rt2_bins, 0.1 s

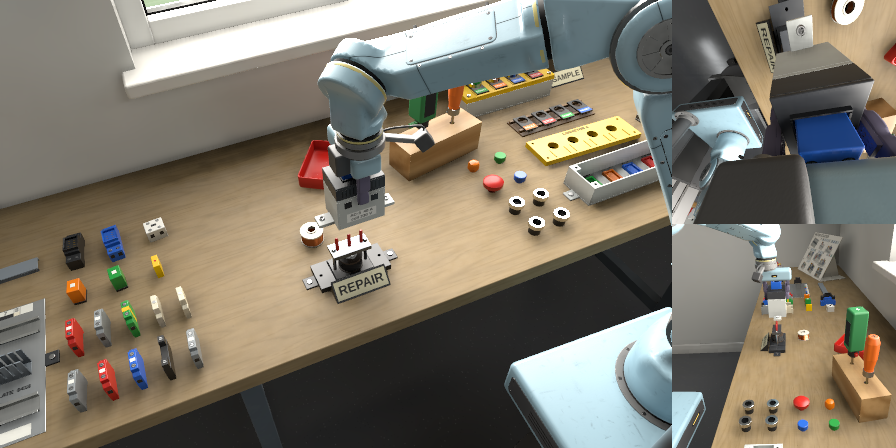R 395 388 192, 0 0 -100, 100 6 0, 57. Base. Camera -157 584 727, 68 -19 -71, -32 -95 -6

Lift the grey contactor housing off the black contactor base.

0 137 114 120 128 128 128 90 128 128 128
